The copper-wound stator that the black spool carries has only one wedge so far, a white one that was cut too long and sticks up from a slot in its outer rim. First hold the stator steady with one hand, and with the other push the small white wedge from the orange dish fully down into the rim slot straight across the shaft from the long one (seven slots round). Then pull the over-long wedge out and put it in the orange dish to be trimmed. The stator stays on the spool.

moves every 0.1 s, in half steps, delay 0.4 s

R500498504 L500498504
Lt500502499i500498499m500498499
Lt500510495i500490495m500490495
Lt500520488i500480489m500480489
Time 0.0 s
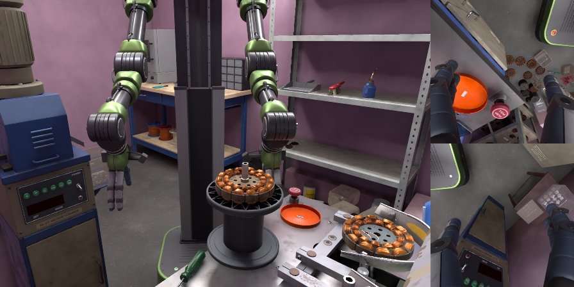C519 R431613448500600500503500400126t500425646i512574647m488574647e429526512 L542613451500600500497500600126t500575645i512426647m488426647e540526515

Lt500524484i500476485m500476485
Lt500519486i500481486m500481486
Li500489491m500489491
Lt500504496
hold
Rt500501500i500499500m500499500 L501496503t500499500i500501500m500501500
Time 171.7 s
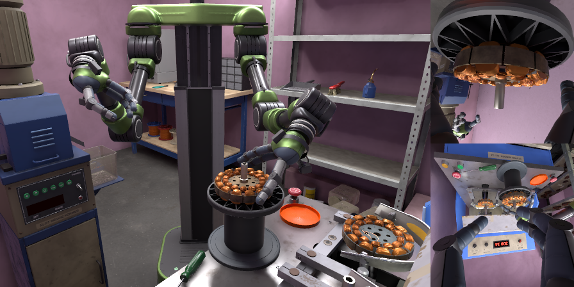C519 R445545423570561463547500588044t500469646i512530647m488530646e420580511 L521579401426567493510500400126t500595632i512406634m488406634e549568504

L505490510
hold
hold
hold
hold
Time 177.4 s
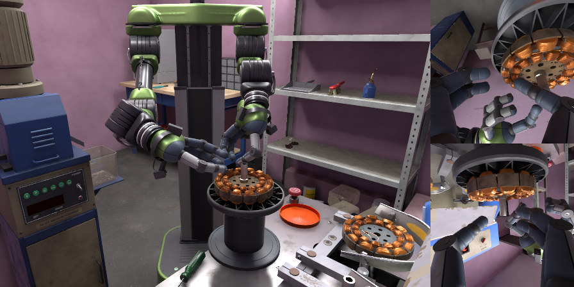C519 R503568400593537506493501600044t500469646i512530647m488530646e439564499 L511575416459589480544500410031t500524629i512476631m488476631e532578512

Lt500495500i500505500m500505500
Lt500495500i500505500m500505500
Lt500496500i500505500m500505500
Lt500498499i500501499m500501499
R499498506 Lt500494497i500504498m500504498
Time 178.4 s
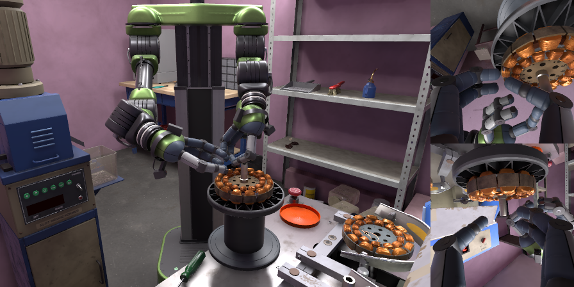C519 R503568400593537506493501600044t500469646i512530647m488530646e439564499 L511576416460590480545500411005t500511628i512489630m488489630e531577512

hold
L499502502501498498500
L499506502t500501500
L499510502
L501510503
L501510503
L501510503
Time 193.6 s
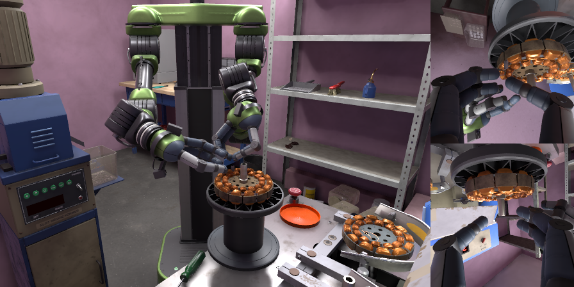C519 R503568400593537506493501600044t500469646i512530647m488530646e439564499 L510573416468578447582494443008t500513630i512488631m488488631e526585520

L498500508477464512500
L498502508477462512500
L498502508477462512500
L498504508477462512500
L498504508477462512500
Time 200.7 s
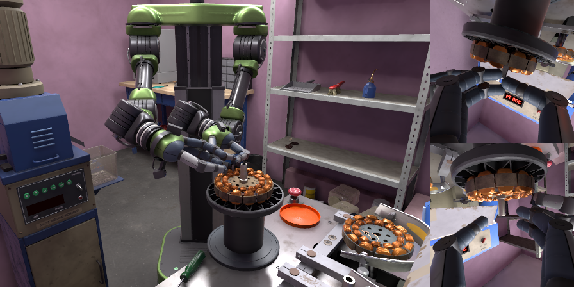C519 R503568400593537506493501600044t500469646i512530647m488530646e439564499 L512575415532527409590519538000t500508629i512491631m488498628e513590531

hold
hold
hold
hold
L499496502t500493497i500508496m500501500
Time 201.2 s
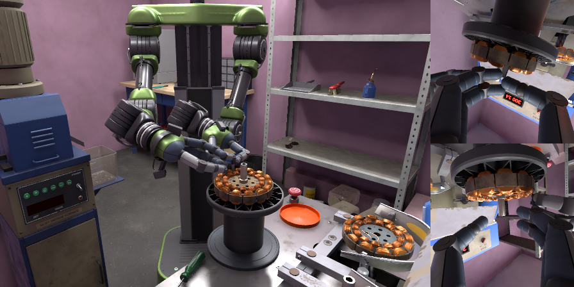C519 R503568400593537506493501600044t500469646i512530647m488530646e439564499 L512575415532527409590519538000t500508629i512491631m488498628e513590531

Lt500494497
L499494502m500500499
L501494503t500495497m500500499
L501494503
L501494503
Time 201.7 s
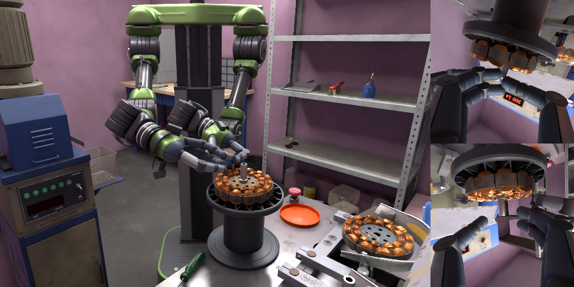C519 R503568400593537506493501600044t500469646i512530647m488530646e439564499 L512575415532527409590519538000t500507630i512491631m488498629e513590531

L501494503i500507496m500500501
L501492503
L501492503
L501490503
L501490503
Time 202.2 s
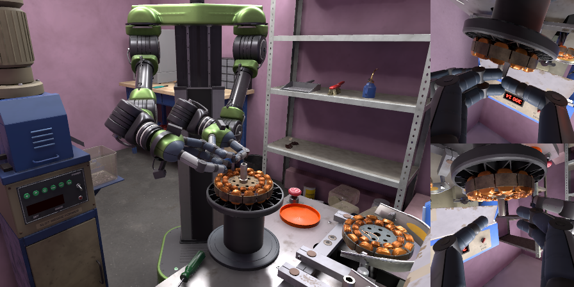C519 R503568400593537506493501600044t500469646i512530647m488530646e439564499 L512574415532527409590519538000t500508630i512491631m488497628e513589530

L501488503
L501488503
L502486501
L502486501
hold
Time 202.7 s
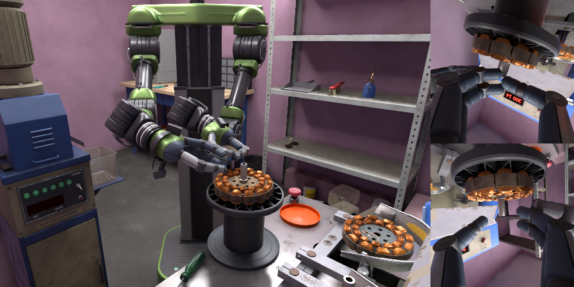C519 R503568400593537506493501600044t500469646i512530647m488530646e439564499 L512572415532527409590520538000t500508630i512491631m488497629e513589530

L501494503
hold
hold
hold
R478484506501508503500 L515496514512506500500
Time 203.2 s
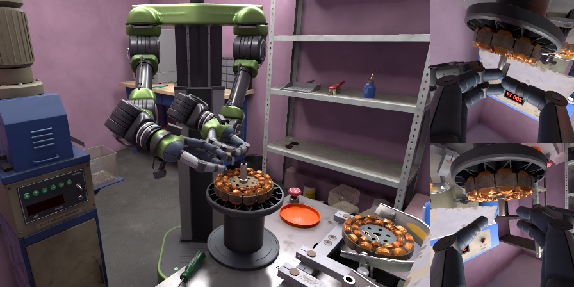C519 R503568400593537506493501600044t500469646i512530647m488530646e439564499 L512570415532527409590519538000t500508630i512491631m488497629e512588529

R454472507502516508500 L531494523524514498500
R436464513503522511500 L545494529534520497500
R431462517502524513500 L550496533536524494500
R430464523503522511500 L554502530536524494500
R429464525503522511500 L558508528538524495500
R430466528503520511500 L562512525538524495500
R431470529503520511500 L563516524538524495500
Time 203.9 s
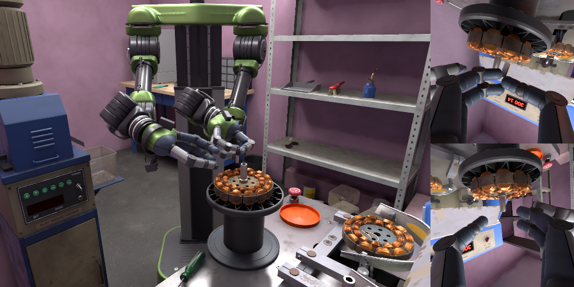C519 R499566400592540501499500600044t500469646i512530647m488530646e437568501 L515570417528534411592516535000t500508630i512491631m488497629e515590530

R430470531501518510500 L564522522538524495500
R431472533502518508500 L565528520538522495500
R432472536502516508500 L564534517538522495500
R431472538502516508500 L565536516536522494500
R432474539502516508500 L563540515536524494500
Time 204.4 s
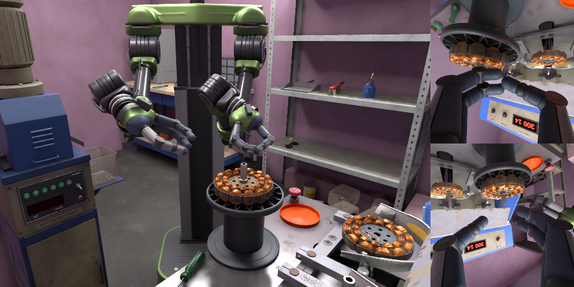C519 R482558405587548486517499599044t500469646i512530647m488530646e432574505 L527572423514559421598504520000t500508630i512491631m488497629e522591529

R432472539502516508500 L562544514538524495500
R432474539502516508500 L558550512538524495500
R432474539504516509500 L555554510538524495500
R432474539504516509500 L551560507538522495500
R434474540502516508500 L550562506538522495500
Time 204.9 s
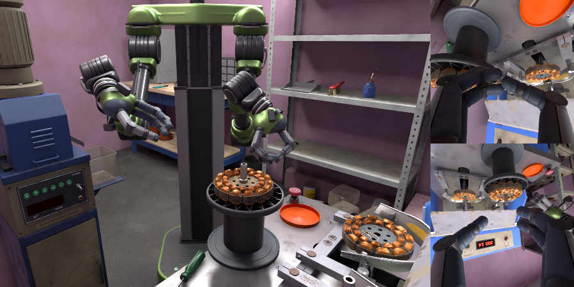C519 R467553411581553476529499596044t500469646i512530647m488530646e427578509 L541580426505578438600496503000t500508630i512491631m488497629e530591527

R434474540502516508500 L544566505536522494500
R437476539502516508500 L539570505536524494500
R455484529 L533574503536524494500
R476492516 L527578502538524495500
L518582501538522495500
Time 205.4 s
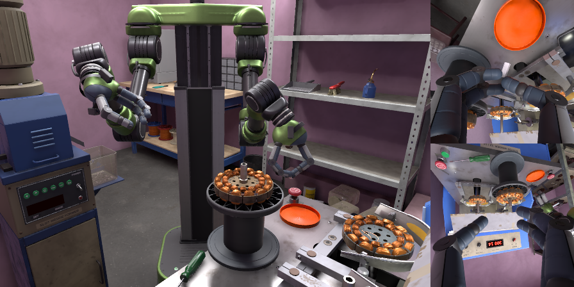C519 R455548418575558468539499592044t500469646i512530647m488530646e423580511 L551591428500591460599494487000t500508630i512491631m488497629e537589525

L512582500535522496500
L504568500524516498500
L502550501
L501526503503502499500
R500496504 L501512503
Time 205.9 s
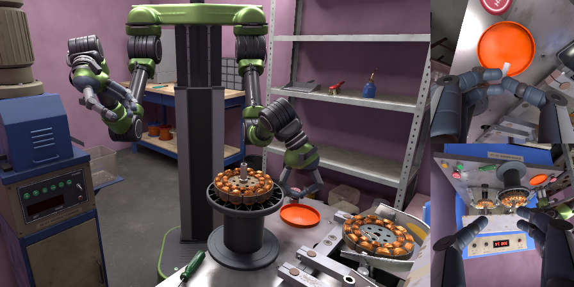C519 R444545424570561463547500588044t500469646i512530647m488530646e420580511 L559609429499599489594497467000t500508630i512491631m488497629e540587521

hold
L499500502
hold
hold
hold
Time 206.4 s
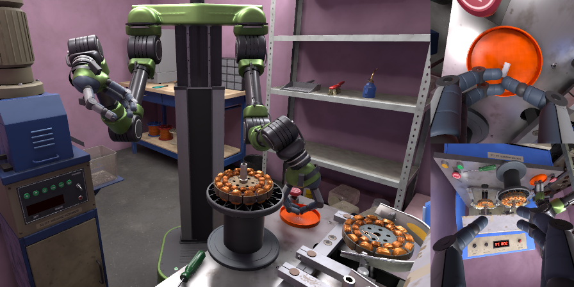C519 R444545424570561463547500588044t500469646i512530647m488530646e420580511 L559619429500600500592500460000t500508630i512491631m488497629e540586520

L501506503
L501512503
L501518503
L501516503
L501512503
L499508502
hold
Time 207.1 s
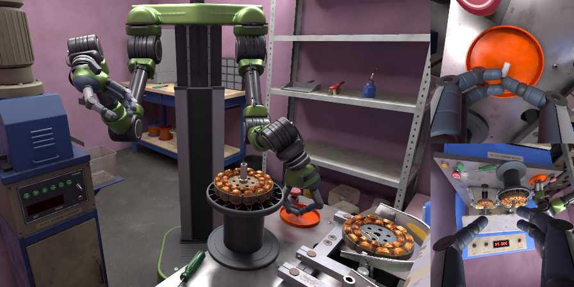C519 R444545424570561463547500588044t500469646i512530647m488530646e420580511 L559620429500600500592500461000t500508630i512491631m488497629e540586520

L499502502
hold
hold
hold
hold
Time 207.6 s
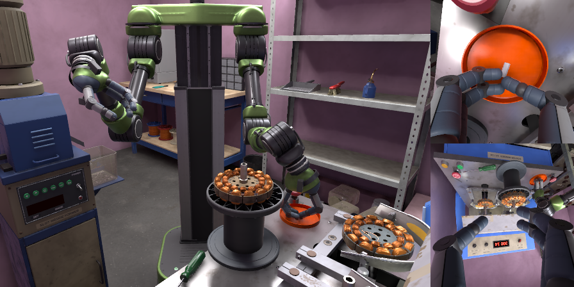C519 R444545424570561463547500588044t500469646i512530647m488530646e420580511 L559623429500600500592500461000t500508630i512491631m488497629e540586521

Lt500497499i500505497
Lt500499500i500502499
Lt500501500i500499500m500499500
Lt500503499i500497500m500497500
Lt500504499i500496500m500496500
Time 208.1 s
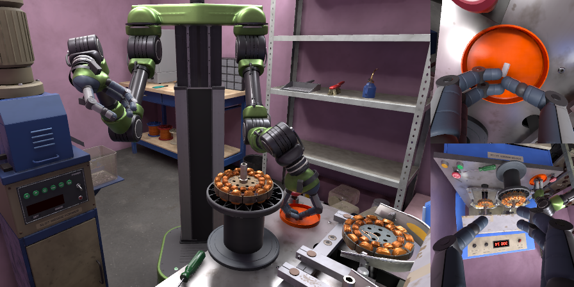C519 R444545424570561463547500588044t500469646i512530647m488530646e420580511 L559623429500600500592500461000t500508630i512491631m488497629e540586521

Lt500508500i500492500m500490501
Lt500507500i500495500m500490501
hold
hold
hold
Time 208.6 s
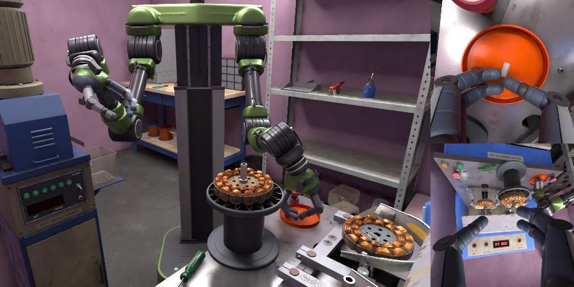C519 R444545424570561463547500588044t500469646i512530647m488530646e420580511 L559623429500600500592500461000t500509630i512490631m488495629e540586521

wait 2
L501496503i500500499
L501492503
L501484503
L501468503
L501452503
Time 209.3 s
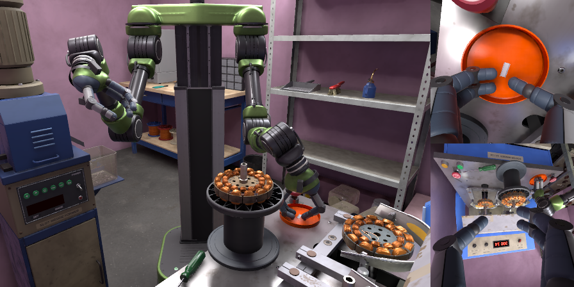C519 R444545424570561463547500588044t500469646i512530647m488530646e420580511 L559623429500600500592500461015t500517630i512485631m488485630e540586521

L502430504
L505412508
L508400514
L513400522
L519402530
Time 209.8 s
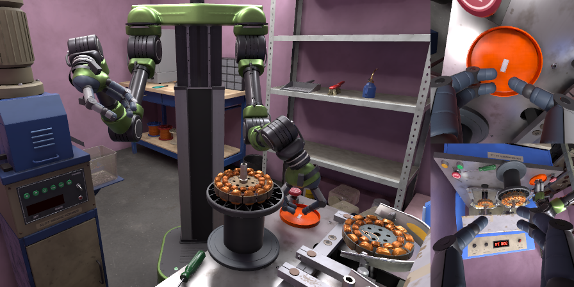C519 R444545424570561463547500588044t500469646i512530647m488530646e420580511 L559618429500600500592500461015t500517630i512485630m488485630e540586520

L524406538
L530410544
L531422546
L523446535
hold
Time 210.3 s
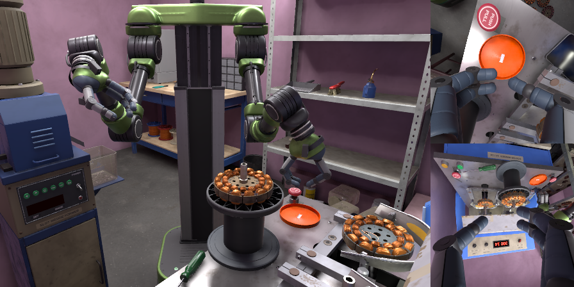C519 R444545424570561463547500588044t500469646i512530647m488530646e420580511 L561600432500600499592500461015t500517630i512485630m488485630e541583517

hold
hold
hold
hold
hold
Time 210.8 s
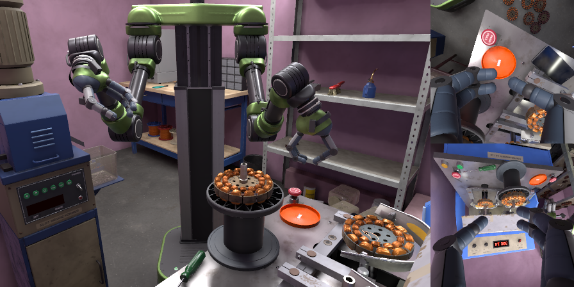C519 R444545424570561463547500588044t500469646i512530647m488530646e420580511 L566586439500600499592500461015t500517630i512485630m488485630e544582516

hold
hold
hold
hold
hold
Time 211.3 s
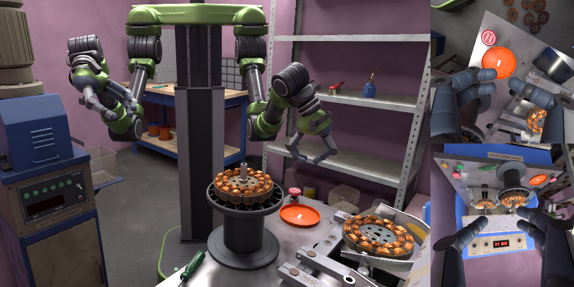C519 R444545424570561463547500588044t500469646i512530647m488530646e420580511 L566585440500600500592500461015t500517630i512485630m488485630e544581516

hold
hold
hold
hold
hold
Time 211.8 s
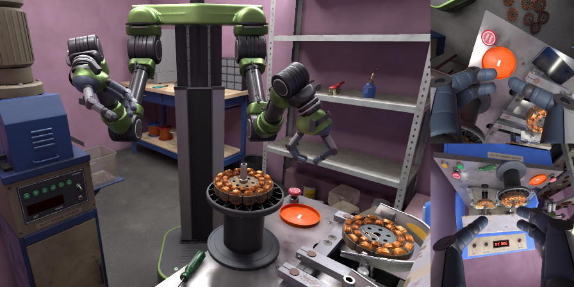C519 R444545424570561463547500588044t500469646i512530647m488530646e420580511 L566585440500600500592500461015t500517630i512485630m488485630e544581516

done
